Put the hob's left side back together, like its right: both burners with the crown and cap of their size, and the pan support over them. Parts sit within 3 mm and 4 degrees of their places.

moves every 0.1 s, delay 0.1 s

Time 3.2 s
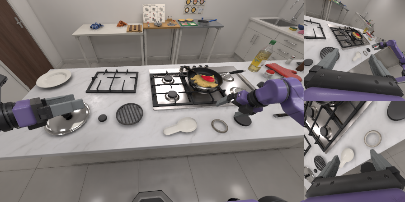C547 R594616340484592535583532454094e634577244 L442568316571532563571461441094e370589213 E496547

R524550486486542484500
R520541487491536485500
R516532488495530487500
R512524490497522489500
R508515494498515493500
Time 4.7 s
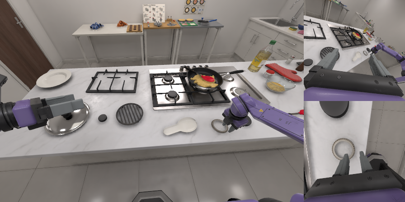C547 R607646334517598505532499405030e633574256 L442568316571532563571461441094e370589214 E496547

R508527504496500512500
R505525502497499508500
R502521501
R501517500
R500511500
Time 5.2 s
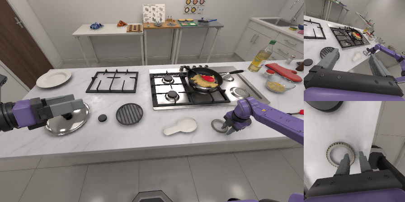C547 R610657335500600499533499406030e632575259 L442568316571532563571461441094e370589213 E496547

hold
hold
hold
hold
R500499500500500500470
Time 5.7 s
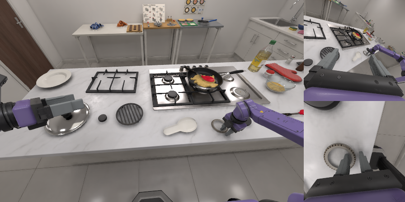C547 R610660335500600500533500406030e632575260 L442568316571532563571461441094e370589213 E496547

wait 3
R500500500
hold
R500497500
R500491500
R500481500501500500500
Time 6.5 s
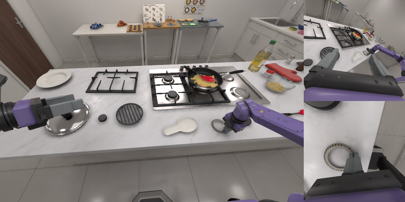C547 R610659335500600500533499406003e632575260 L442568316571532563571461441094e370589213 E496547

R500470500501499499500
R501461501503495496500
R502455501505490491500
R503453502507485487500
R504453503508482484500
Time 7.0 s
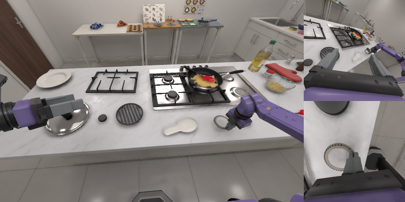C547 R610648335504600503538501407003e633575255 L442568316571532563570461441094e370589213 E496547

R504457503508482484500
R503463503508484486500
R502471502506487489500
R502480502504491492500
R501487501502494495500
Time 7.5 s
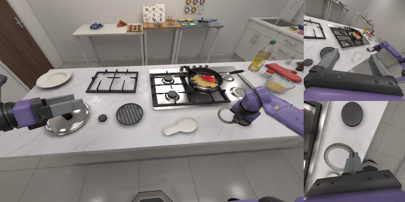C547 R612631336522596517559501419003e634576250 L442568316571532563570461441094e370589214 E496547

hold
hold
hold
L499500500
L495502503499499500500
L483506511497495500500
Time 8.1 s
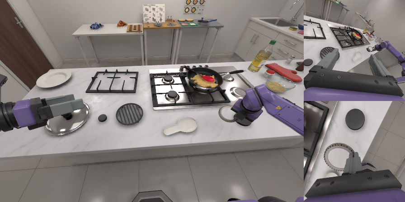C547 R612627336525595520563500422003e634576249 L442568316571532563571461441094e370589213 E496547

L464514523493490501500
L440524535489483502500
L416537542484477503500
L393550544480471504500
L373564539475466505500e497485504
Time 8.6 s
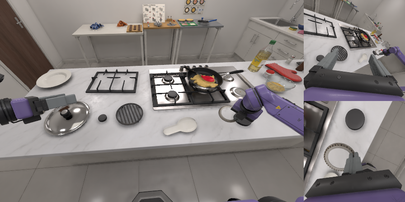C547 R612628336525595520563500422003e634576249 L425575325560540570579457457094e369587214 E496547

L357575528472462506500e496482505
L346583510469459508500e496482506
R500500500 L343586489468458509500e496485509
L346583468467457510500e497488509
L356576450468459511500e497489510
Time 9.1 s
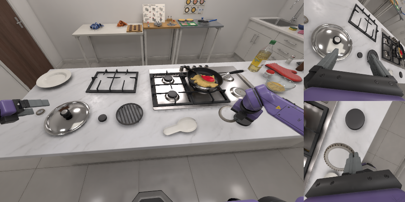C547 R612627336525595520563500422003e634576249 L369605336519571568589459519094e368581216 E496547

L371565437470461512500e498491508
L391551432474466511500e498492507
L414537436478471510500
L437525447483478508500
L460515464488486506500
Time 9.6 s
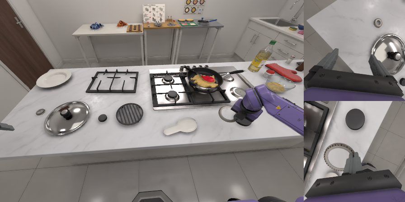C547 R612627336525595520563500422003e634576249 L318631313480592534568488572094e367578220 E496547

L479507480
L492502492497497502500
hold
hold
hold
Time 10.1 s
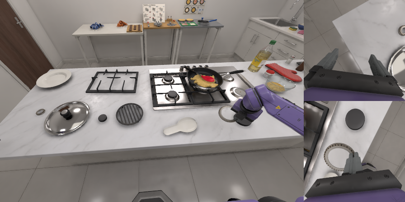C547 R612628336525595520563500422003e634576249 L307635303471593521559500581094e367577221 E496547

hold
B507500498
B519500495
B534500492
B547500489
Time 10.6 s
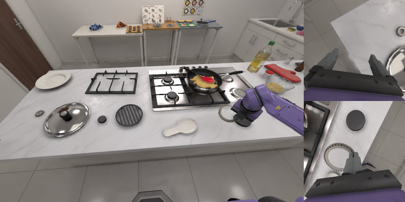C546 R612627337525595521563500422003e634576250 L307635304471593522559499581094e367577221 E496547

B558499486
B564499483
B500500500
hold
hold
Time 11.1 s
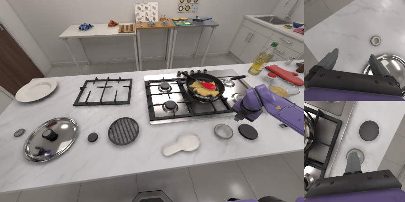C549 R613630331525595516563497422000e635576239 L308637298471594518559503581094e368577210 E496547

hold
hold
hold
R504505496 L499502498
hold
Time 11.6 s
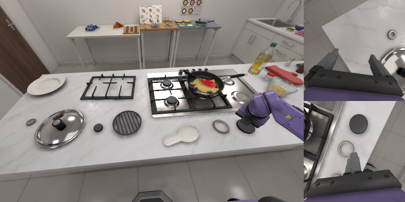C546 R612624334525594524562503422000e634580248 L307633300471592525558497581094e369579220 E496547

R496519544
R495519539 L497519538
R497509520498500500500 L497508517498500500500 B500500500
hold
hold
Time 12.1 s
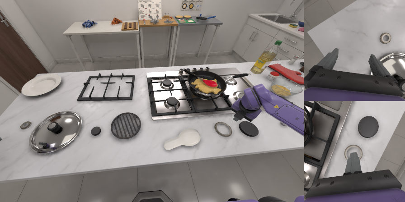C549 R612630332525595516563497422000e635575239 L308637299471594518559503581094e368577210 E496547

L503491467
hold
R501498495500500500540
R499507514498500500540
R497521521496501500538
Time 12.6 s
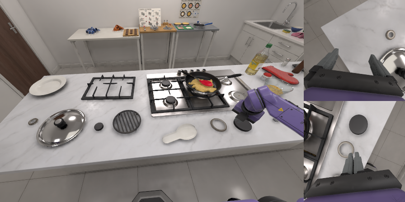C546 R612626338524594522562502422022e634578255 L307633304471593524559498581094e367579226 E496547

R498529507496502501500 L500508518
R499527485499504502500
R499523471500504503500
R499521473
R498516488500502501500
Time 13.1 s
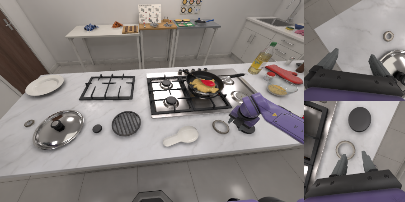C546 R611636332523596517559500419045e634577248 L307635303471593521559500581094e367577222 E496547

hold
hold
hold
R501498496500500501500
hold
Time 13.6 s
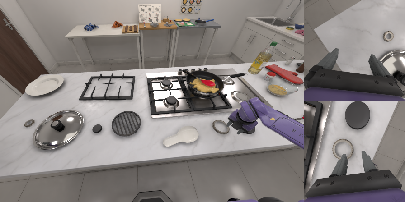C547 R611640329523596516558500419045e634578245 L307635303471593521559500581094e367577220 E496547

hold
hold
hold
R500500500500500500485
R501504500499500502500
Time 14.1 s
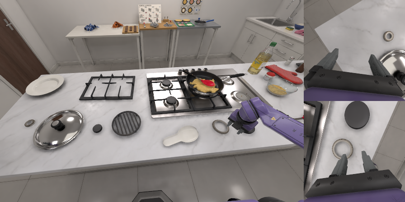C547 R611640330522596516558500419045e634578245 L307635303471593521559500581094e367577220 E496547

R502510504497500504500
R504520509493500509500
R506527513491500512500
R507531513490500514500
R506531512491500513500
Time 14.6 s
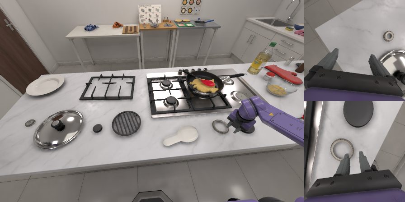C547 R613647333513599509558500419030e634577249 L307635303471593521559500581094e367577220 E496547

R504528508493500510500
R503525506496500507500
R501521503498500504500
R501517501
R500511500
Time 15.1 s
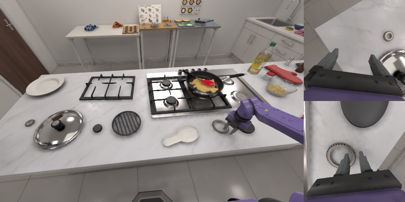C547 R614658336500600500558500419030e632575258 L307635303471593521559500581094e367577220 E496547

hold
hold
hold
R500500500500500500470
hold
hold
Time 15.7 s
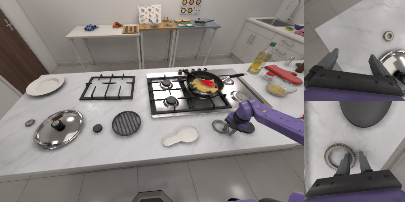C547 R614660336500600500558500419021e632575259 L307635303471593521559500581094e367577220 E496547

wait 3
R500499500
R500494500
R500487500
R500475500
R500465500
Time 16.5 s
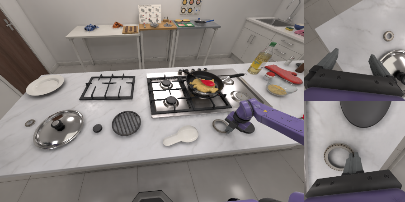C547 R614658336500600500558500419004e632575259 L307635303471593521559500581094e367577220 E496547

R500457500
R499454500
R496454504501497498500
R491455510503494496500
R481460520507488493500
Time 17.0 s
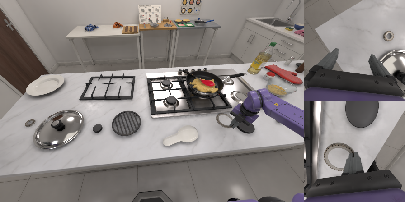C547 R614642336500600501559501419004e633574255 L307635303471593521559500581094e367577220 E496547

R473466528510483490500
R468471533512480489500
R467473534513479488500
R470477530512481490500
R475481525510484491500
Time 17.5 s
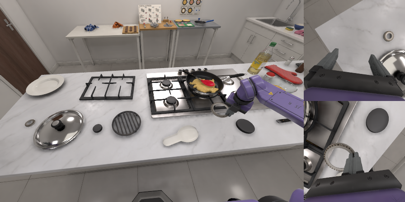C547 R604627347512598515575501434004e631569261 L307635303471593521559500581094e367577220 E496547

R482486518507489494500
R488490513505492496500
R493495507
hold
R499499501
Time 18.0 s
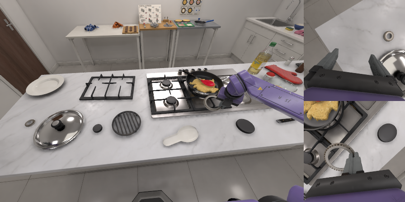C547 R596622354517595527585499448004e629566267 L307635303471593521559500581094e367577220 E496547

hold
hold
B504500497
B516500489
B533499477
R501502504 L501501505 B547499466
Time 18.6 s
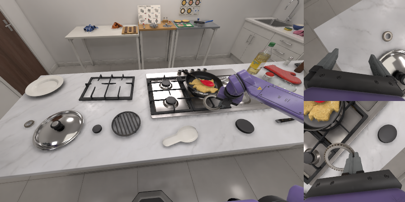C546 R596621355517594528586500448004e629566269 L307635303471593522559499581094e367577222 E496547

R502505507 L501502509 B554498461
R502504505 B554498463
B545499468
L501498495 B530499480
hold
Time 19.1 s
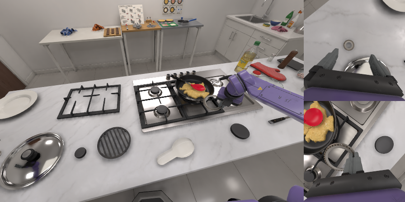C547 R596622354517595527586499448004e629566264 L307635302471594520559500581094e367577218 E496547

R498495494 L499498492
hold
hold
hold
R501502503
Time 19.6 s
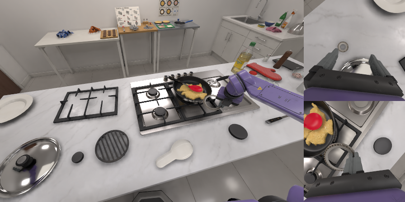C547 R596621355517594528586500448004e629566268 L307635303471593521559500581094e367577221 E496547

hold
hold
hold
hold
hold
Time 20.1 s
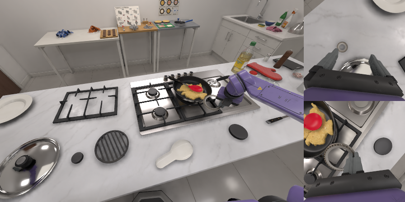C547 R596621355517594528586500448004e629566267 L307635303471593521559500581094e367577221 E496547

hold
hold
E512503
E539509
E572516
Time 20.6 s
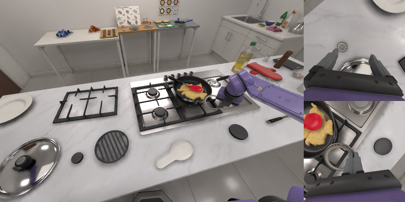C547 R596621354517595528585500448004e629566266 L307635304471593521559500581094e367577221 E496547

E597522
E602523
E585519
hold
hold
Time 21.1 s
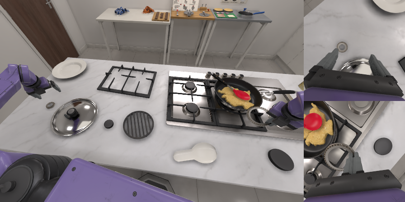C552 R638620306527595518557500418004e632564213 L353633377482593531587500550094e374576277 E520553

hold
hold
hold
hold
hold
L494502497500498500478
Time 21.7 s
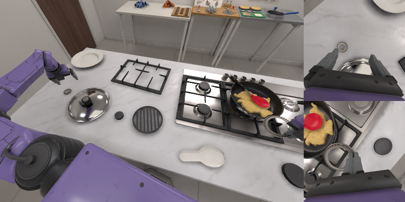C553 R644619294529594516549500413004e630564201 L367633390485593532591500542094e379575288 E525554

L488505494500495500500
L478510489501490500500
L472512486501488500500
L472512487501488500500
L478509489500491501500
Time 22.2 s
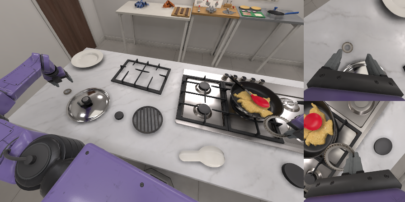C553 R644619294529595516549500413004e630564201 L360636387482593531586499551072e378576287 E525554

L488506494500494501500
L494502497
L498500499500499500500
hold
hold
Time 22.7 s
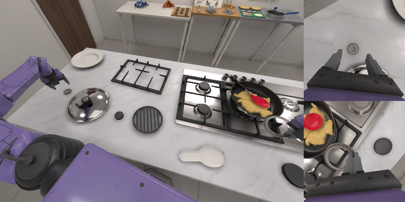C553 R644619294529595516549500413004e630564201 L355638384479593530582500557072e378576285 E525554

L500500500
L499503501
L498508504
L495515507
L492524510
L490529512
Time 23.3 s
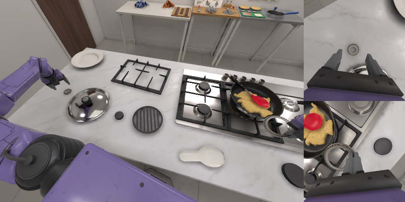C553 R644619294529594516549500413004e630564201 L355640385479593530582500557072e378576287 E525554

L490531511
L493528508
L495524505
L497520503
L499516501
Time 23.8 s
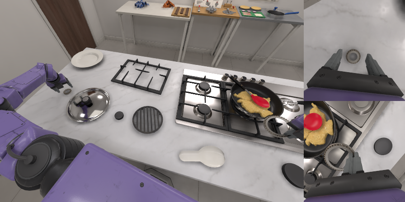C553 R644619294529594516549500413004e630564201 L351652389479593530582500557072e382576295 E525554

L500512500
hold
L500503500
hold
hold
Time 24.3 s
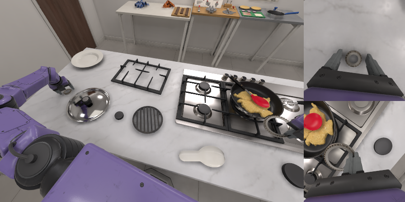C553 R644619294529594516549500413004e630564201 L351657390479593530582500557072e383576297 E525554

hold
L500500500501500500460
L500500500501500500460
L500500500500500500460
L500499500500500500490
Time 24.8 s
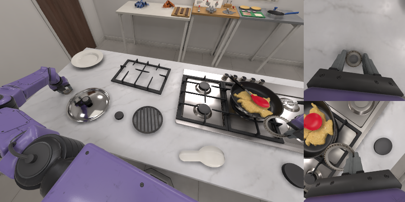C553 R644619294529595516549500413004e630564201 L351657390479593531582499557050e383576297 E525554

L500499500500500500490
L500499500500500500490
L500497500
L500491500
L501481500500501500500
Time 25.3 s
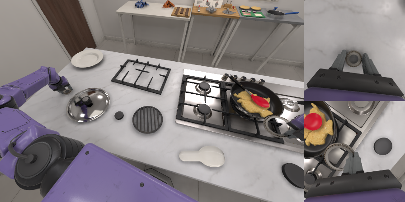C553 R644619294529594516549500413004e630564201 L351656390479593531582500557050e383576297 E525554

L502469500500502500500
L507459501500507500500
L515451503500514500500
L528449506499522500500
L542451510499528500500
